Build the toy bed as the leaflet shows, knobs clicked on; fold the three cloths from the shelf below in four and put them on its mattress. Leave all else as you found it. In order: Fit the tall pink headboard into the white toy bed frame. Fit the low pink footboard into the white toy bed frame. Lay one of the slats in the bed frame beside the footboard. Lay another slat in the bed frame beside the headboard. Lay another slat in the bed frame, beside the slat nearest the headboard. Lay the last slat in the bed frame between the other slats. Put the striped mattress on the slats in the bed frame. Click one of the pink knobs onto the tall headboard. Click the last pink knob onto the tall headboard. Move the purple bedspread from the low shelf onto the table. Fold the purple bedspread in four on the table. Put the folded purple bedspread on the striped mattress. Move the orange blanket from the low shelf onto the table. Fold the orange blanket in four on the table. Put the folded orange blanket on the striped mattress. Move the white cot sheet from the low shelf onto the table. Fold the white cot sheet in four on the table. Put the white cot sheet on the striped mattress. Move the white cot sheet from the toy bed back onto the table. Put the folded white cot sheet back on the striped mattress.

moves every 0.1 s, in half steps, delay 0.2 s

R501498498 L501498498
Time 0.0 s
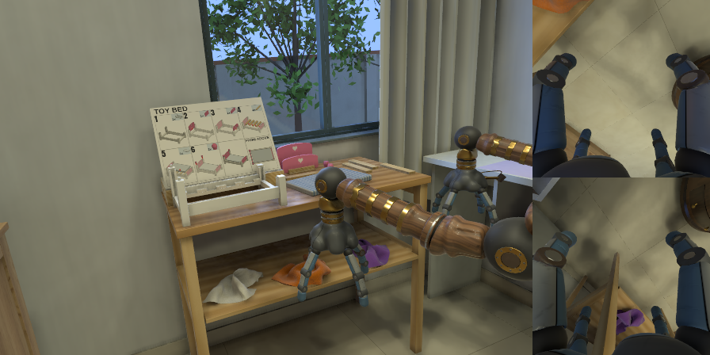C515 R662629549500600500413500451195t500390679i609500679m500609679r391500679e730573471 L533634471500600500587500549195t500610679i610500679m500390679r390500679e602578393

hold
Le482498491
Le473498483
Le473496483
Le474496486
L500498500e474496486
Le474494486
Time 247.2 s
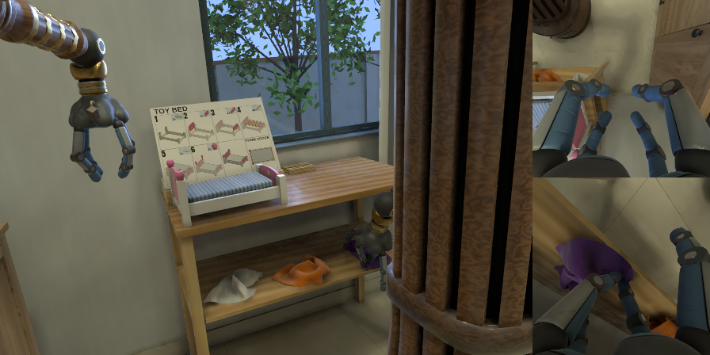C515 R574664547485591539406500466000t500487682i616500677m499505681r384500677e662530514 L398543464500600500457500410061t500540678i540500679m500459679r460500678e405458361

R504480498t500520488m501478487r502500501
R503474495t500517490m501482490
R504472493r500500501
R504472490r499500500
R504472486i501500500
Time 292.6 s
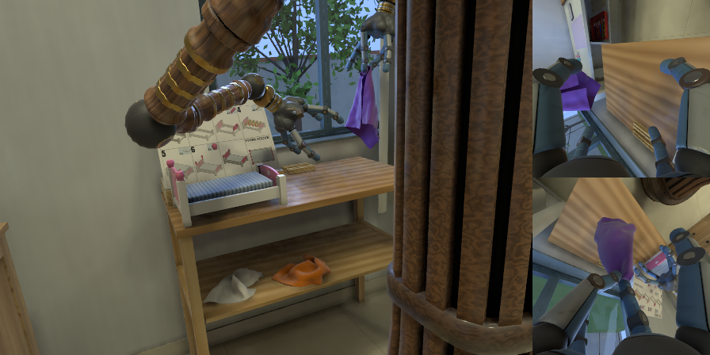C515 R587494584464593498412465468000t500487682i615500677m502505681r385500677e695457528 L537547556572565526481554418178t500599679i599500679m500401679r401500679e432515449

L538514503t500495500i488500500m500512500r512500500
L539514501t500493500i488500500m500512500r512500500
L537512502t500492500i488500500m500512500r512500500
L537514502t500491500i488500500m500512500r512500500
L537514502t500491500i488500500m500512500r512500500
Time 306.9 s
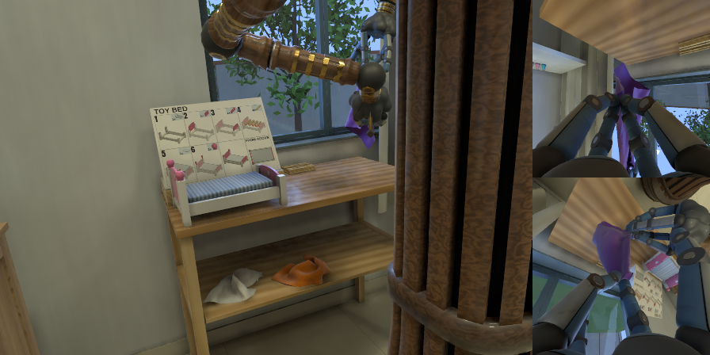C515 R587494584464593498412465468000t500487682i615500677m502504681r385500677e695457528 L584538565522550583422561484002t500510681i513497681m504489684r490501684e470468502

hold
hold
hold
hold
hold
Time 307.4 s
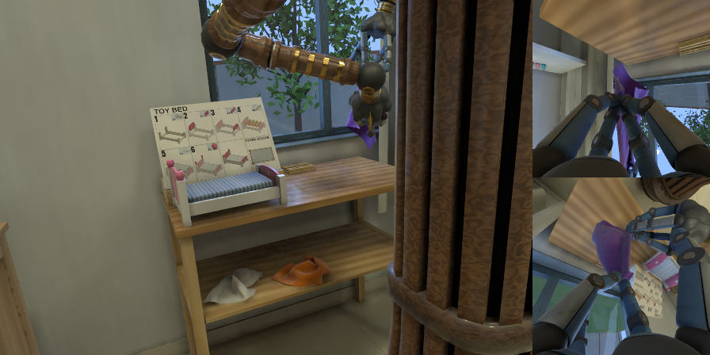C515 R587494584464593498412465468000t500487682i615500677m502504681r385500677e695457528 L584538565522550583422561484002t500510681i513498681m504489684r490502684e470468502

hold
hold
hold
hold
hold
hold
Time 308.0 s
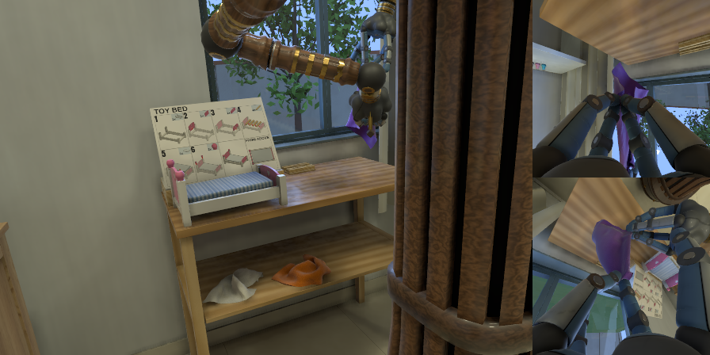C515 R587494584464593498412465468000t500487682i615500677m502504681r385500677e695457528 L584538565522550583422561484002t500510681i513498681m504489684r490502684e470468502

hold
hold
hold
hold
R500500496 L497496498498498499500
R502502494499500497500 L495496497497496498500
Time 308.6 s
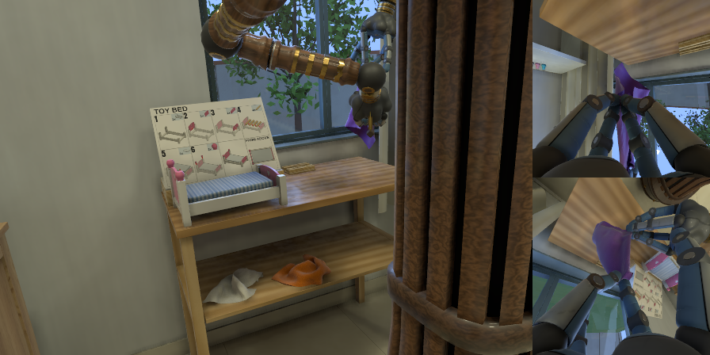C515 R587494584464593498412465468000t500487682i615500677m502504681r385500677e695457528 L584538565522550583422561484002t500510681i513498681m504489684r490502684e470468502

R504502490 L492496495495496497500
R504504490498498496500 L489494495493494496500
R506508490497498493500 L485492493489492495500
R506508487497498493500 L485492493487492494500
R507508485497498493500 L484490495487492494500
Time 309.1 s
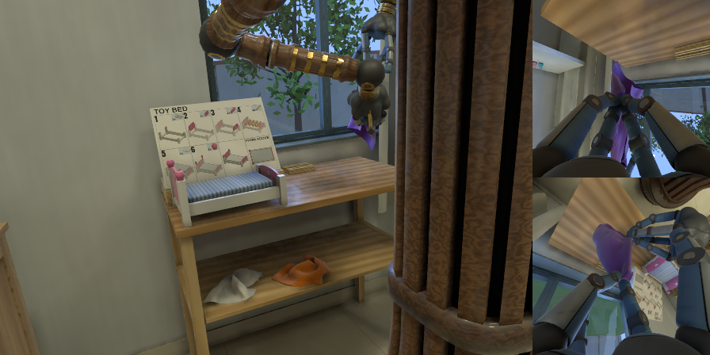C515 R588495583467594496411467468000t500487682i615500677m502505681r385500677e695457528 L582537565520554582425562478002t500510681i513498681m504489684r490502684e469468501

R509508487 L484490492487490494500e492492497
R508510488498498496500 L484490492487490494500e492492497
R508512488497498493500 L483492494487490494500e492492497
R505512489495498492500 L483492494487490494500
R503512488497498493500 L483490494487492494500
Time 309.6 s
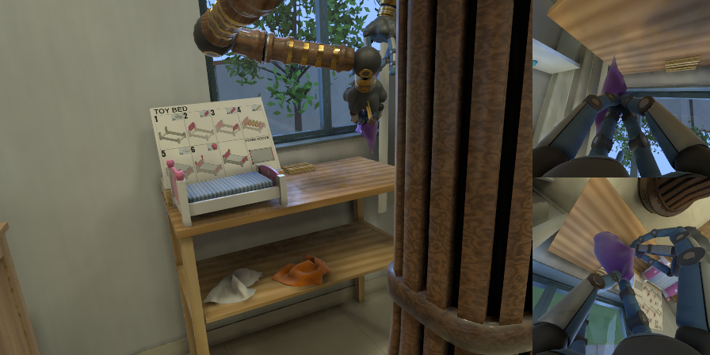C515 R591499580471596493410471467000t500487682i615500677m502505681r385500677e695456528 L578536563517563576431562464001t500510681i513498681m504489684r490502684e466466500

R503512488 L483492494487492494500
R505512489499500497500e500500500 L483492494487490494500
R505514492 L485492493487490494500
R504514493 L485490493487490494500
R503516492 L483492494487490494500
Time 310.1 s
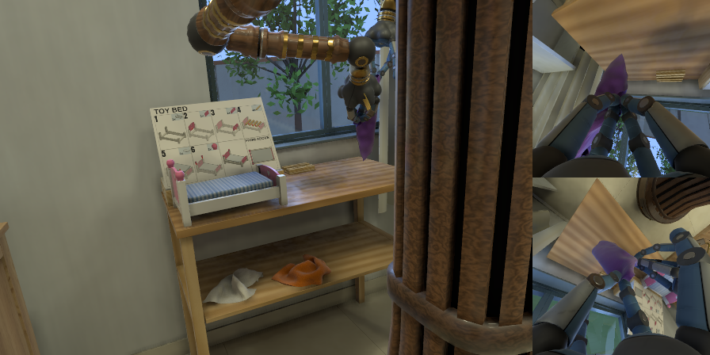C515 R592503578475597491409474467000t500487682i615500677m502505681r385500677e695456528 L574534562514570570437561451001t500510681i513498681m504489684r490502684e462465499

R502516494 L483492494487490494500
R502516494 L483492494487492494500e489490495
R500516493 L483490494487492494500e489488495
R501516491 L483490494486490496500e489496495
R503516492 L483492494486490496500e493504496
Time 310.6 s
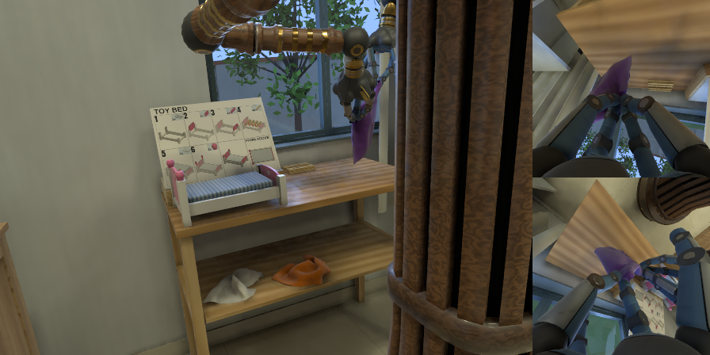C515 R594508577476597491409474467000t500487682i615500677m502505681r385500677e696459527 L569532561513578561447557438001t500510681i513498681m504489684r490501684e459464497

R502516494 L482490495487492494500e485496493
R500516496 L480488494485494493500e484492492
R500516493 L477486495484496495500e488496492
R500516493 L476486497483498496500e488496492
R502516494 L476488497483500496500e484492492
